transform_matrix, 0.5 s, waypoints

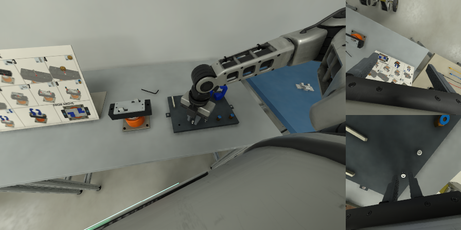R 321 -213 44, 0 0 -100, -86 -51 0, 22. L 325 393 495, 0 0 -100, 0 100 0, 110. Base. Head -23 54. Camera 107 -28 455, 54 -23 -81, -39 -92 0
right matrix: 0.515 -0.857 0.000 0.321 -0.857 -0.515 -0.003 -0.213 0.003 0.001 -1.000 0.044; gripper: 0.022
left matrix: -1.000 0.001 0.001 0.325 0.001 1.000 -0.001 0.393 -0.001 -0.001 -1.000 0.495; gripper: 0.110
base: 0.000 0.000 0.000
head: -0.401 0.950

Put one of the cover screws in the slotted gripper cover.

right matrix: 0.513 -0.858 0.001 0.321 -0.858 -0.513 -0.003 -0.212 0.003 0.001 -1.000 0.034
head: -0.398 0.948
